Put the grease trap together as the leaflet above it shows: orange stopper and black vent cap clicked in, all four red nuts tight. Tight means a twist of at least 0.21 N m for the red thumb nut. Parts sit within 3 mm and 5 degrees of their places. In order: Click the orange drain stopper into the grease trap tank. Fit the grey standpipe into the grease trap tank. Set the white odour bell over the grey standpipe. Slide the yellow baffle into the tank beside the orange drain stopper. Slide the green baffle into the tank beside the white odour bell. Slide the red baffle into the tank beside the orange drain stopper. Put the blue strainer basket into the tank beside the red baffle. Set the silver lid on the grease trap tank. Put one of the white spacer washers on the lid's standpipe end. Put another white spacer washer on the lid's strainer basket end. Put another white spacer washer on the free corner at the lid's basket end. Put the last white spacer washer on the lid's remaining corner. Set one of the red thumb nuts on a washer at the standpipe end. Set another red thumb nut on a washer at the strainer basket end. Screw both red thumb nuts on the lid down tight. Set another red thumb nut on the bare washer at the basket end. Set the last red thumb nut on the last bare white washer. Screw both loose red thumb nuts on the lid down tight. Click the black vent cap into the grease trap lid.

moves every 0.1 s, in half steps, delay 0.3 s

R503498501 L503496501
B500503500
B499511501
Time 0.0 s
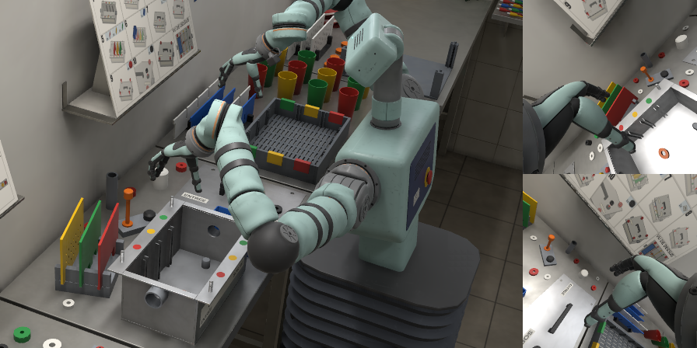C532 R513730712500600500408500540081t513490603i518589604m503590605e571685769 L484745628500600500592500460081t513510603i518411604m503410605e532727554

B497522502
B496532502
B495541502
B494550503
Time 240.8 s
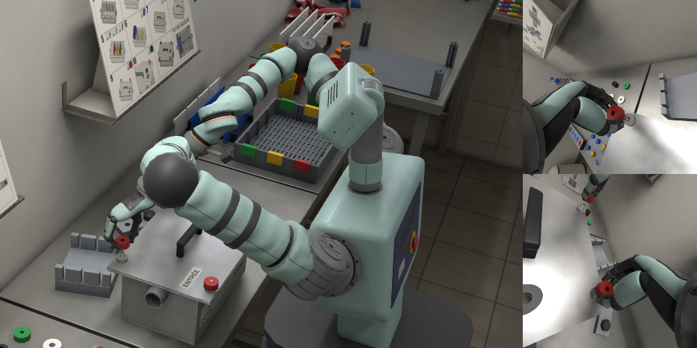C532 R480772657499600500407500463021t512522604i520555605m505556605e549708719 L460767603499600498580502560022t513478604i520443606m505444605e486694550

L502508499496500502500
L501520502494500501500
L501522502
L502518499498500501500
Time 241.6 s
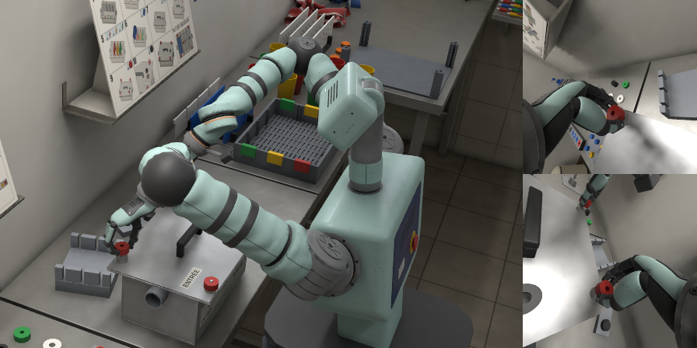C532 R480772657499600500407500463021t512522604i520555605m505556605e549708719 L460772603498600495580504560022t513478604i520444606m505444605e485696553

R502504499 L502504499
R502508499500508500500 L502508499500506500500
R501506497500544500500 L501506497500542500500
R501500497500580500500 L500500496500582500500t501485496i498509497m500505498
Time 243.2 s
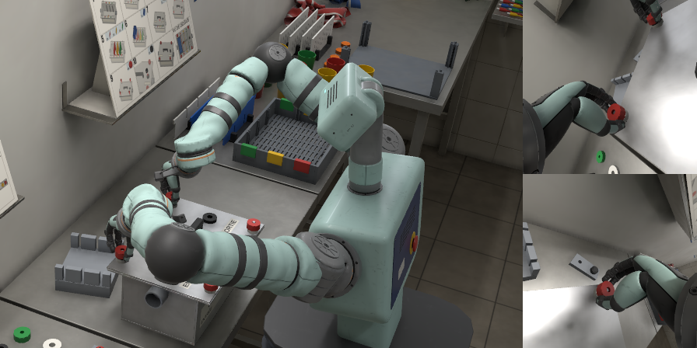C532 R479774657501600501461499592025t511519604i521556605m505559605e530701690 L459774603496600502562504422025t514480604i520441606m505443605e492705516

R504498503500412500500i499501500 L503496505500410496500t499501500i500499500m501499500e478472575
R504496503497410499500 L503496505501410497500
R503498501497410499500 L502496504499410498500
R503498501498410501500t500502501i500498500m500497500 L500496500498410501500t500497500i500503500m500503500
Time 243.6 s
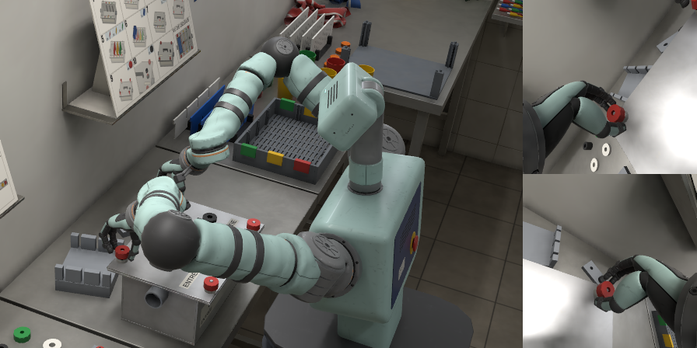C532 R480774657500600501425499566034t512516604i521563605m505563605e535701699 L459774603498600500590502456034t513484604i520437605m505438605e489703523

R503498501498410501500t500504501i500495500m500495500 L499496498498410501500t500495500i500505500m500505500
R500498500499416498500t500504500m500495500 L502498499498416501500t500495500i500505500
R500496500500448500500t500505500i500495500m500495500 L504498498498448501500t500501500i500505500m500505500
R500496500498484501500t500501500i500495500m500495500 L502498499500482500500t500501500i500505500m500505500
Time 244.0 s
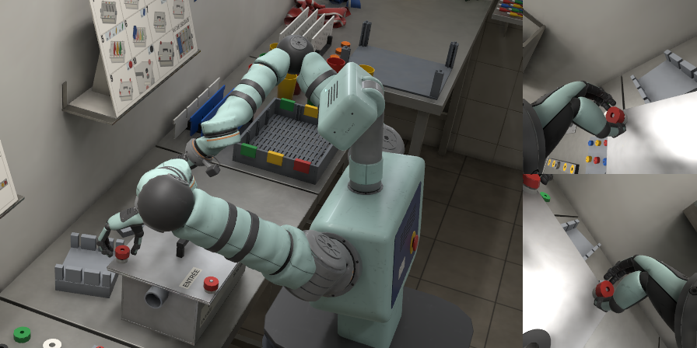C532 R480774657500600500400500494032t513517604i520562605m505562605e547707717 L459774604500600500595500531032t513483604i520439605m506439605e485697545

Ri500495500m500495500 Li500505500m499500500
Ri500501500m500495500 Li500503500m500499500
R502496499500506500500t500506499i500498499m500498499 L504496498500508500500t501492499i499503499m500504499
R504498500500540500500t501515497i499495499m500496498 L504496500500542500500t501485497i499506498m500508498
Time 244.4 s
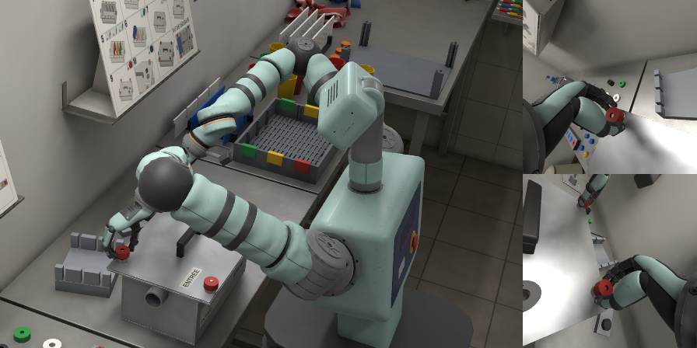C532 R480774657500600500407500463025t513519605i520556605m505556605e549709719 L459774604500600500580500560026t512482604i520444606m506443606e484697551

R505498497500578500500t501518495i499493498m500495497 L504498500500578500500t501488498i499505498m500507498
R503496496500594500500i499492498m500494497 L503498496500594500500t500489497i499506498m500507497
R500496496500598500500t503517495i499491497m500492497 L503498496500598500500t500487497i499506498m500508497
R501496497501598502500t504519494i499490497m499491496 L504498498500596500500t499485496i499507498
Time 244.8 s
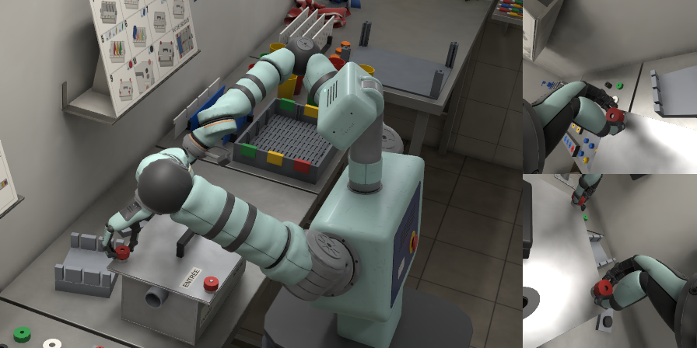C532 R480774658501600500401501484022t512521605i520556605m505554605e546706716 L459774604500600500591500541022t513479604i520446605m505443606e485697544

R501496497503598501500t504515496i499493498m499493497 L503498496502596499500t499488497i499506498m500506498
R501496497502598499500t502505499i499498499m500498499 L503498496502598499500t500496499i500502499m500502499
R501496497500590500500t501500500i500501500m501501500 L503498496502590499500t500501500i500499500m500499500
R501496497500554500500t500499500i500502500m501502500 L501496497502554499500t500502500i500499500m500499500
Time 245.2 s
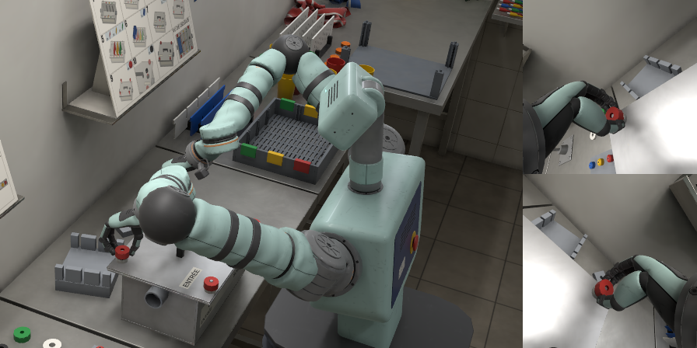C532 R480774658500600499412500547021t510521604i520555605m505554605e539702706 L460774604500600499597500477021t514479604i520446605m506444605e487700530

R501496497502514499500t501499500i500503500m500502500 L502496499500512500500t499503500i500499500m500499500
R502496499502480499500t501498500i500503500m500502500 L503498501500478500500t499503500i500498500m500498500
R503496501500454500500t502496500i500505500m500506500 L501498502500454500500t499504500i499497500m500496500e491488525
R503496501500424500500t502496500i500505500m500506500 L501496502500424500500t500502500i499497500
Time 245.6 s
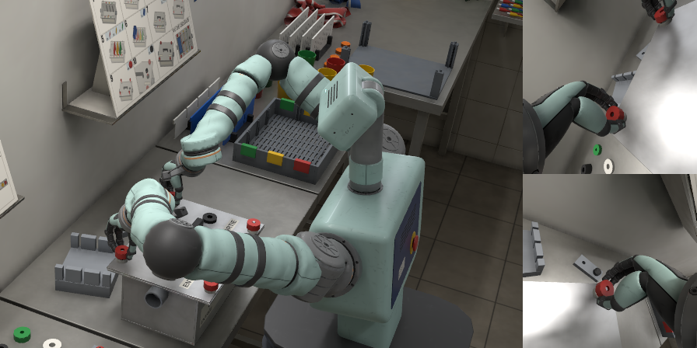C532 R480774657500600499454500589024t509519604i520556605m506556605e531701693 L460774604500600500567500426024t515480604i520444605m506442605e491705518

R503498501500400500500t502498500m500505500 L501496502500400500500i499498500
R504498503498390501500m500502500 L500496504500390500500i500497500
R504498503497390499500t501504500i500498500m500497500 L500496504498388501500t499497500i501502500m500503500e481472610
R504498503499388498500t501506500i500496500m500495500 L501496502498388501500t498495500i501505500m500505500
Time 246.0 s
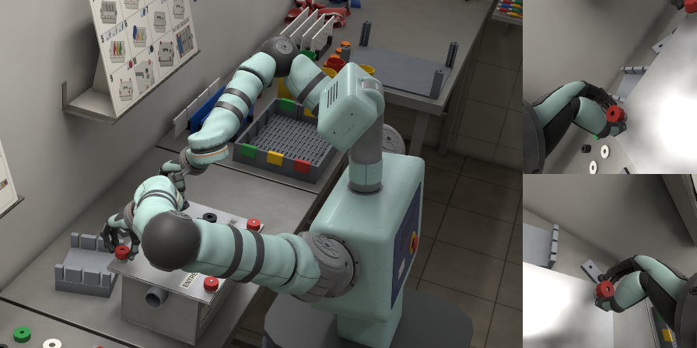C532 R480774657500600500427500568032t511516604i520561605m506561605e535700699 L460774603500600500588500453031t514483604i520441605m506439605e489702523

R501496502498396501500m500495500 L502496499498396501500i500505500m500505500
R500496500497436504500t500504500i500496500m500495500 L504498498498434501500t500501500i500505500m500505500
R499496498t500499500i500496500m500495500 Lt501501500i500505500m500506500
R500496496500496500500i500496500m500495500 Li500505500m500501499
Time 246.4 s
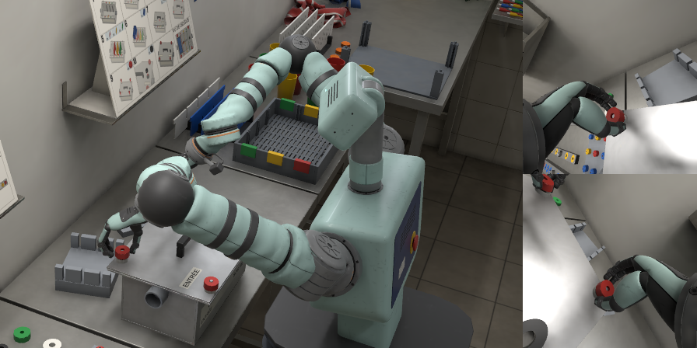C532 R480774657501600501402501481028t513519604i520560605m505560605e548707718 L459774604500600501590500543028t512482604i520443605m506442605e484697548

Ri500496500m500495500 Lt501495499i499501499m499503498
Ri500496500m500500499 Lt501487497i499504498m499506497
Ri500496500 Lt501481495i499507497m499508497
Rt500505500i499499500m500497499 Lt501486497i499506498m500506498
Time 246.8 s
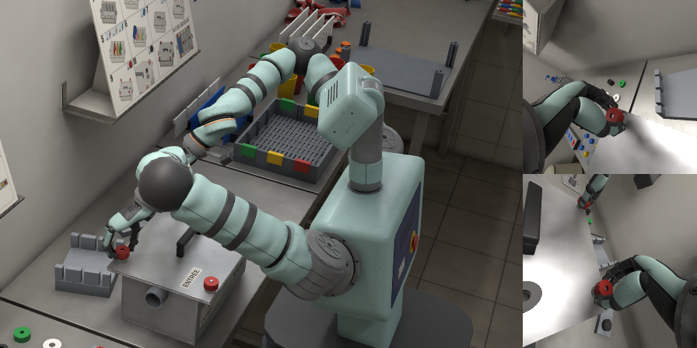C532 R480774657500600500407500463025t513517605i520556605m505555606e549708719 L459774604500600500580500560025t513483604i520447606m506444606e484697551

Rt500512498i499496499m500492498 Lm500507498
R504498500t500516497i498494498m499490498 Lt500488497
hold
Rt500515496i499492497m499490496
Rt500516495i499491497 Lt500487496i499506498
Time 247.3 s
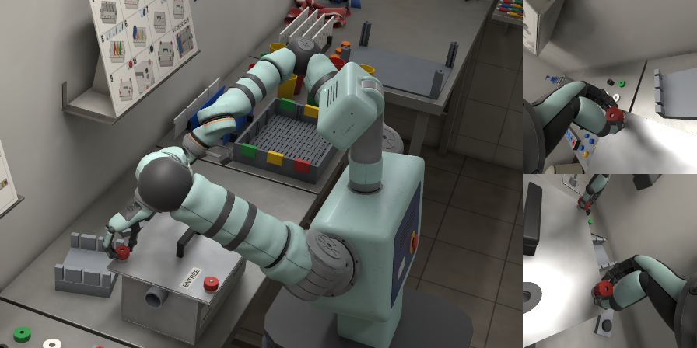C532 R480774657500600500407500463022t514520605i520554605m505554606e549708719 L459774604500600500580500560021t513479604i520447605m505445605e484697551

Rt500518494i499490497m500488495 Lt500484496i499507498m500508497
R504498500499522498500t501520494i498490497m500488495 L504496498500522500500t500481494i499509497m500509496
R504498500499562498500 L504496498500562500500t500481495
R504498500502590499500 L504496498500588500500t500483496i499507498m500508497
R505498497502598499500t500520494i498489497 L505496497500596500500t500481495i498508498m499509497
R504498498500600500500 L505496497500598500500
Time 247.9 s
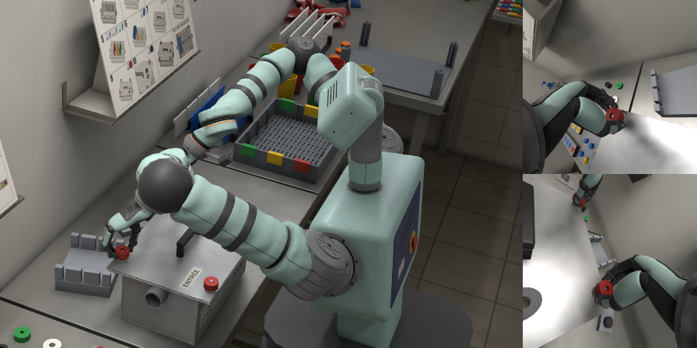C532 R480774657501600499401500484021t514520604i520554605m505554606e547707717 L459774604500600500591500541020t513479604i520448605m506445605e485697546

R504498500501598502500 L505496497502600499500
R504498500503600501500t500510498i499495499m500493498 L504498495502600499500t500491498i499505499m500505499
R504498498502600499500t500501500i500501500m500500501 L504498495500598500500t500501500i500501500m501500500
R505498497500576500500t500499500m500501500 L503496496503574501500t499502500i500500499m501499500
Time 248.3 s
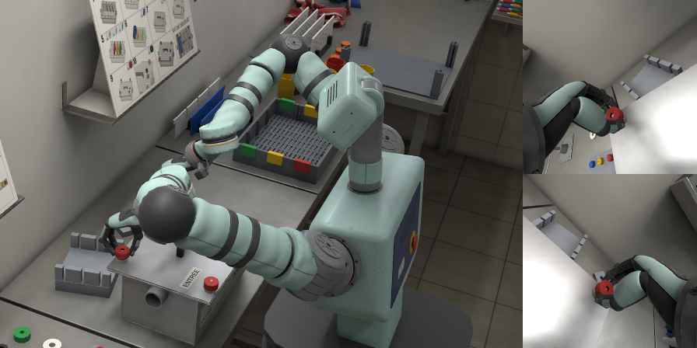C532 R480774657500600499412501547021t513520604i520554605m505554606e540702707 L460774604500600499597500477020t514479604i520447605m505445605e487699533

R505498497500534500500t501499500i500502500m500502500 L502498499503534501500t499503500i500500499m501499499
R504498500500494500500t501498500i500502500m500501499 L503498501500496500500t499502500i500499499m500498499
R505498502500468500500t500497500i500502500m500501500 L503496501500468500500t499503500i500499500m500498500
R503498501500440500500t500496500i500507499m500506499 L503496501500438500500t499504500i500494500m500495500e487484536
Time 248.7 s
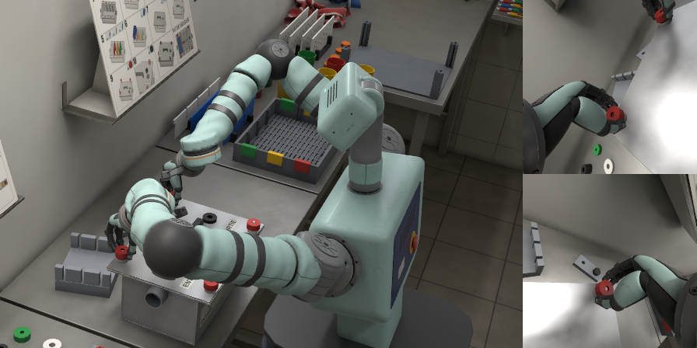C532 R480774657500600500455500589025t513519604i520556606m505557606e531700692 L460774604500600500566500425025t515481604i520444605m506443605e491705518

R502498499500410500500t500498500i499507499m500507499 L501498502500410500500t499503500i499493500
R503498501500394500500t500499500i500504500 L500496504500394500500t499501500i499493500
R502498504498390501500m500501500 L500496504498390501500i499497500
R502496504498388501500t500506500i500496500m500495500 L501496502498388501500t499494500i500504500m500504500
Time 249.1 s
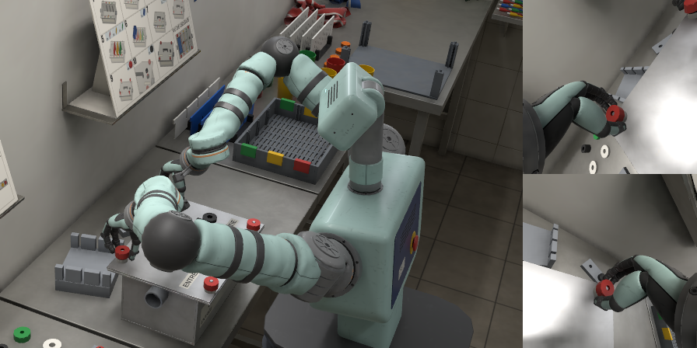C532 R480774657500600500421500561033t513516604i520562605m505562605e536700701 L460774603500600500592500462033t514484604i520439605m506439605e488702525

R504496503500388500500i500495500m500495500 L503496501498388501500i500504500
R502496499498414501500i500495500m500495500 L504498498498414501500i500504500m500504500
R499494498496460502500t499504500i500495500m500495500 L504498498498460501500t500501500i500504500m500504500
Rt499504500i499500500m500495500 L501498497500490500500t501501500i500504500m500505500
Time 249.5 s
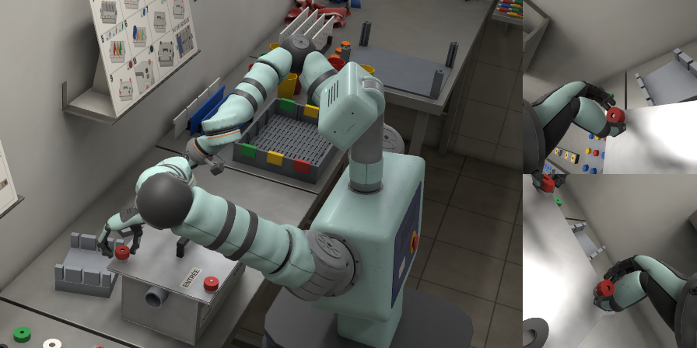C532 R481774657501600501400501491031t513518605i520562605m505562605e545705714 L459774604500600501594500535031t513482605i520438605m506439605e485698541

Rt499499500i500501500m500497500 Li500504500m499500500
Rt500508498i500496499m500497499 Li500504500
Rt502516495i499492498m500494497 Li500504500m500498500
R502498499500506500500t501512497i499494499m500496498 L503496501500508500500i500504500
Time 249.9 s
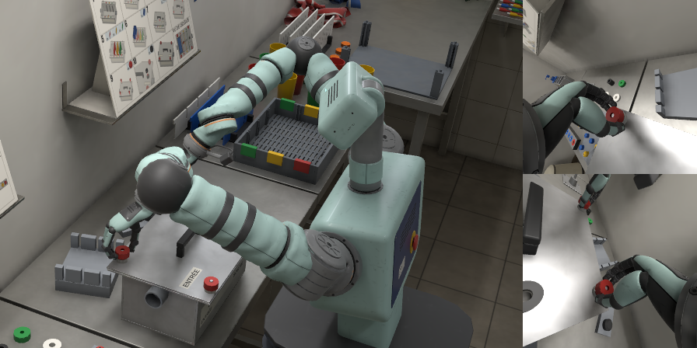C532 R480774657500600500407500463025t513520605i520559606m505557606e549708719 L459774604500600500580500560027t512483605i520443605m506443605e484698551

R501498497502540499500 L502496499500542500500t501492499i500502499m500503499
R501498497502578499500t501512497i499495499m500495498 L503498496500578500500t501487497i499505498m500506498
R501496497500596500500t501514496i499494498m499494497 L503498496500594500500
R501496497500598500500t501516495i499493498m499493497 L504498498500598500500t500487497i499507498m500506498
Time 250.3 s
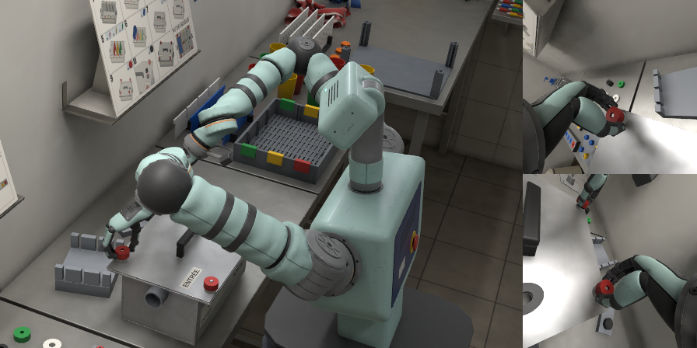C532 R480774657501600500403500476023t513522604i520557605m506557605e548707718 L459774604500600500588500548026t512482605i520445606m505442605e484698548

R501496497501598502500t502518495i499492498m499492497 L504498498500598500500t499486496i499508498m500506498
R502496499503598501500t502514496i499494499m500494498 L504498498500598500500t499489497i499506498m500505498e521524415
R502496499502598499500t501505499i500498500m500498500 L504498495502598499500t500496499i500502499m500502499
R502496499500592500500t500499500i500501500m500501500 L503496496502592499500t500501500i500499500m500499500
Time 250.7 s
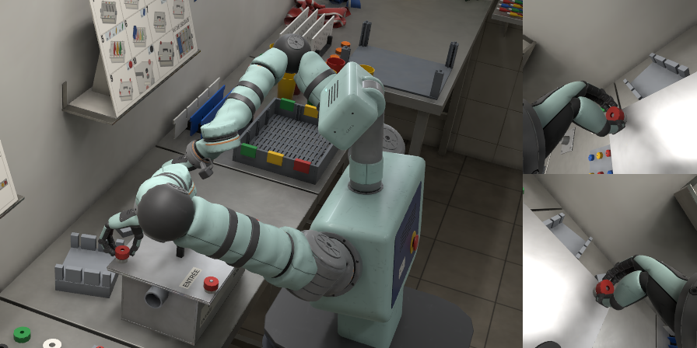C532 R480774657500600499412500547022t512522604i520556605m505557605e538701705 L460774604500600499597500477023t514479604i520445605m505443605e487701529

R504496498502556499500t500498500i500502500m500501500 L502496499502554499500t500503500i500499500m500499500
R504498500502514499500t501498500i500502500m500502500 L502498499502512499500t499503500i499499500m500498500
R505498502500478500500t501497500i500502500m500501500 L504498500500480500500t499503500i499499500m500498500
R504498503500452500500t500497500i500503500m500502499 L505496502500454500500i500498500m500497500
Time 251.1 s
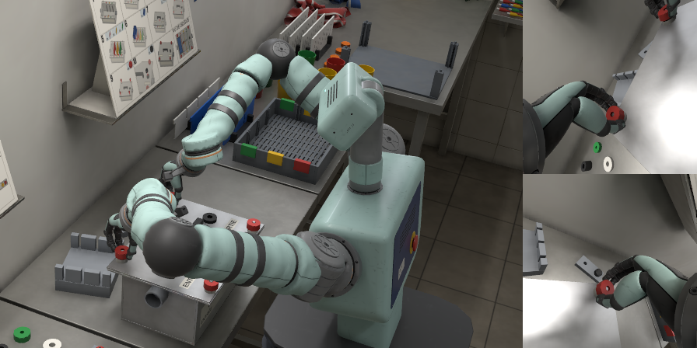C532 R480774657499600499453500588024t512521604i520557605m505559605e532700693 L460774604500600500568500426025t515480604i520443605m506442605e490704519

R504498503500424500500t500497500m500502499e529510559 L504496503500422500500m500498500e483478554
R503498501500400500500 L499496503498398501500i500499500
R502498504500390500500i500501500m500501500 L498496505498390501500i500499500
R502498504497388499500t500503500i500497500m501498501 L499496503498388501500t499497500i500503500m500502500
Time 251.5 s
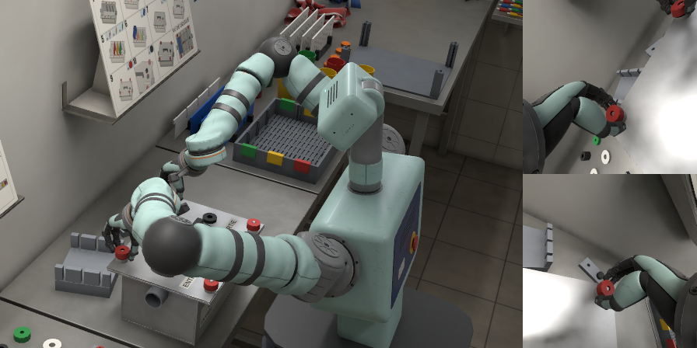C532 R480774656500600500427500569031t513518604i520561605m505562605e535700699 L460774603501600500588500452031t514483604i520440605m506439605e489702523

R503498501497388499500t500505500i500495500m501496501 L502498499498388501500t499495500i500505500m500504500
R503496501498396501500i500495500m500496500 L502498499498396501500t499498500
R500494500499436503500t500499500i500495500m500495500 L502496499498434501500t500501500i500505500m500504500
Rt500500499i500499500m500499500 Li500505500m500504500
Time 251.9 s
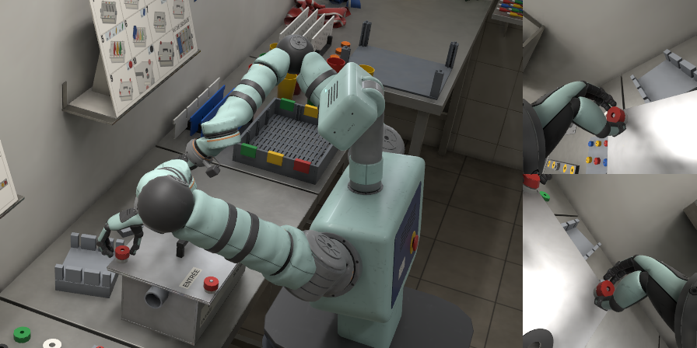C532 R480774657501600500400501491028t513519604i520559605m506561605e546706715 L459774604500600500594500534029t512482604i520442605m506440605e485698544

R502496495498496501500t500508499i499496499m500496499 Li500505500m500502500
Rt501517496i499493498m500494497 L504498495500500500500t501495499i500502499
Rt502522494i499491497m499491496 Lt501487497i499504498m500504498
R502496499500508500500 L504498498500506500500t502480495i498508497m499507497
